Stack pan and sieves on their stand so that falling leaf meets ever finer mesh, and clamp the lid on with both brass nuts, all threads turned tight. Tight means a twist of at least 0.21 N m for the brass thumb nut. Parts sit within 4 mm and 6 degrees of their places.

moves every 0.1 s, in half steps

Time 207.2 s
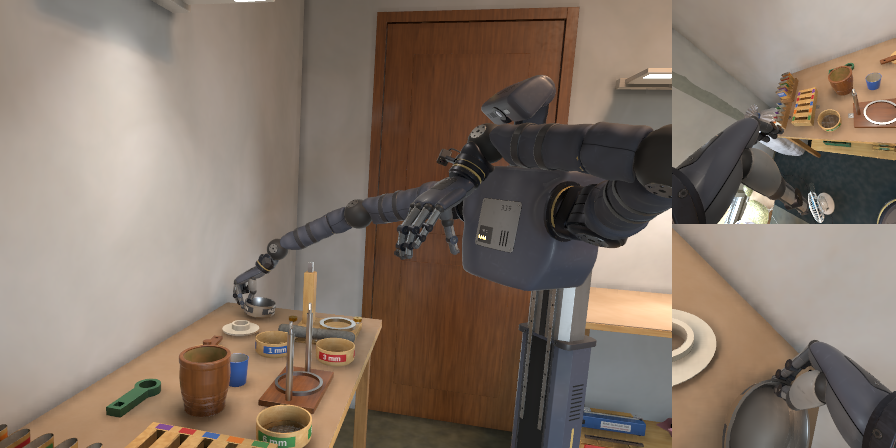C507 R424620650499600500400499503000t515539624i526549625m506551625r490540561l479540555e514539632 L540535464500600500591500542096t515512623i521394624m504394625r487393622l472396602e602494404

R495454503
R498458504501500497500t505531484i494487494r500501497l500501498
R497476502
R494494501t506531484i495486493r500501498l500501498
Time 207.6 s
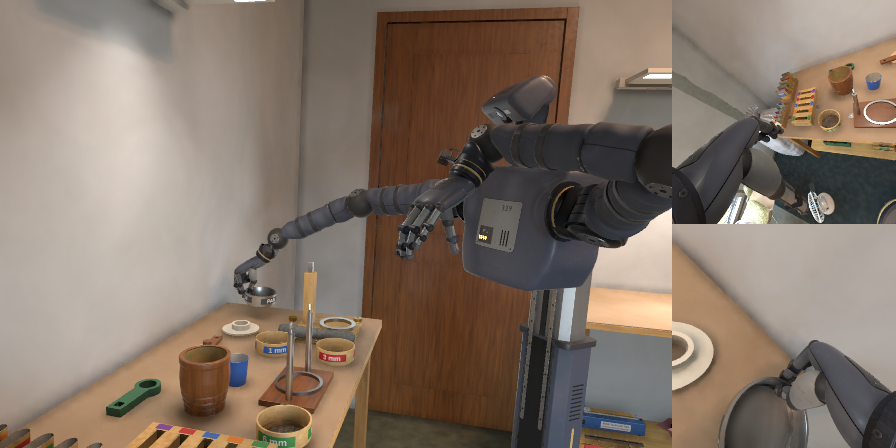C507 R424612650500600500400500503000t514540624i517552626m506550624r490541558l478540553e515530636 L540535464500600500591500542096t515512623i521394624m504394625r487393622l472396602e602494404

Ri501482492m499487493r500501498l500501498
Rt504530485i500479490m499490494
R493502497t501531485i494482492r499501499
R501494478
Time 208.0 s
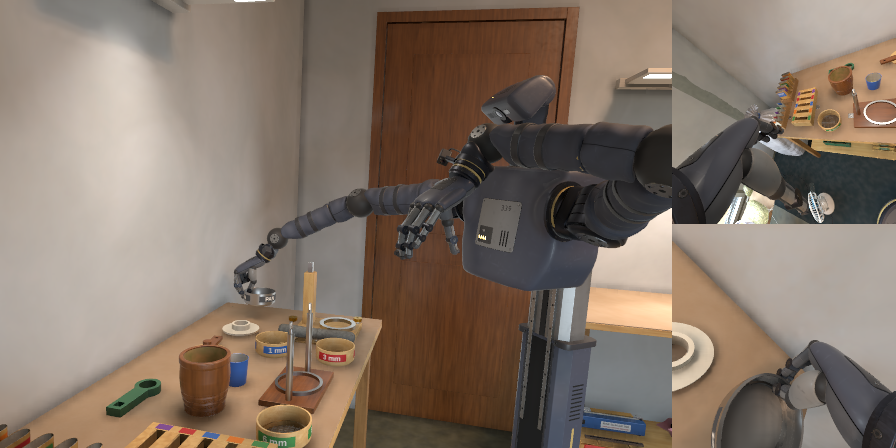C507 R424612649500600500400500503000t518539624i524551626m508549624r490542557l478541551e515530636 L540535465500600500591500542096t515512623i521394624m504394625r487393622l472396602e602494404

R510484459500498500500
R520474437499496498500t500531484i494484492r500502499
R526466419499496498500e549464550
R527462409i494486493e552478548
